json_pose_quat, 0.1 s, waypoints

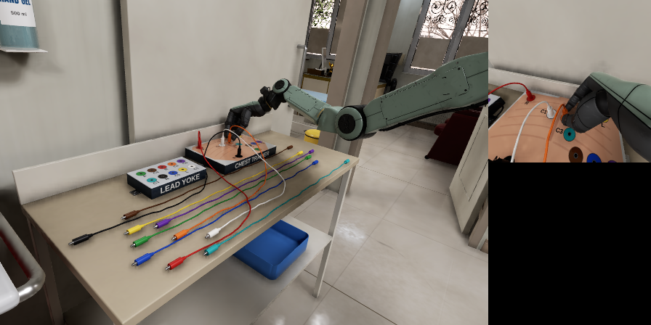R 817 191 67, -20 53 -82, 95 32 -2, 2, tips 18 40 149, 22 68 150, 8 54 76, -13 51 68. Base. Camera -114 749 424, 76 -52 -40, -53 -85 9
{"arm": {"position": [0.817, 0.191, 0.067], "rotation": [0.246, -0.559, -0.774, -0.166], "gripper": 0.002, "thumb": [0.018, 0.040, 0.149], "index": [0.022, 0.068, 0.150], "middle": [0.008, 0.054, 0.076], "ring": [-0.013, 0.051, 0.068]}, "base": [0.000, 0.000, 0.000]}

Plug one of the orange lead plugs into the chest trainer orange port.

{"arm": {"position": [0.813, 0.196, 0.069], "rotation": [0.248, -0.559, -0.774, -0.167], "gripper": 0.005, "thumb": [0.019, 0.037, 0.148], "index": [0.022, 0.071, 0.150]}}
